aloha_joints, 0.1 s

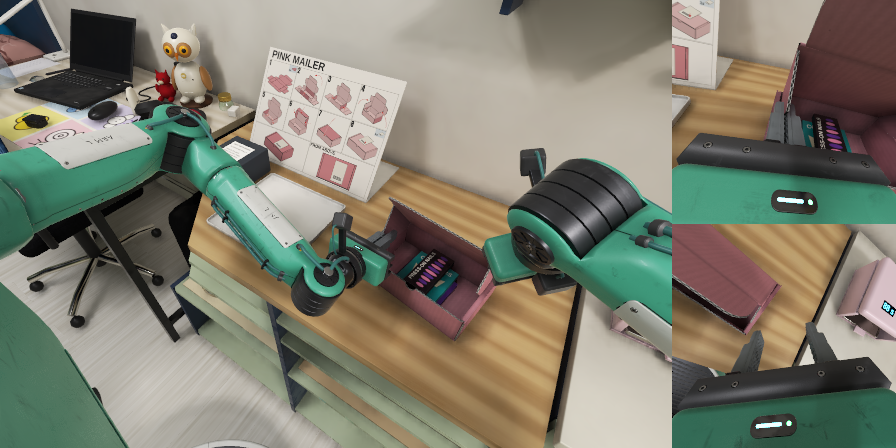R joints 93 49 -87 120 65 -84 26, 593 -192 207, 51 0 -86, 62 -69 37, 56. L joints 76 24 -110 112 -11 -91 111, 628 40 92, 98 -1 -19, 0 -100 5, 2. Torso joints 531. Base. Camera 201 -178 575, 55 46 -70, 65 -76 1
[1.323, 0.413, -1.916, 1.963, -0.195, -1.582, 1.939, 0.02, 1.615, 0.848, -1.518, 2.100, 1.128, -1.459, 0.461, 0.51, 0.531, 0.000, 0.000, 0.000]

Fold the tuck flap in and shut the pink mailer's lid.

[1.322, 0.412, -1.917, 1.962, -0.200, -1.585, 1.941, 0.00, 1.692, 0.733, -1.501, 1.915, 1.390, -1.568, 0.142, 0.51, 0.531, 0.000, 0.000, 0.000]
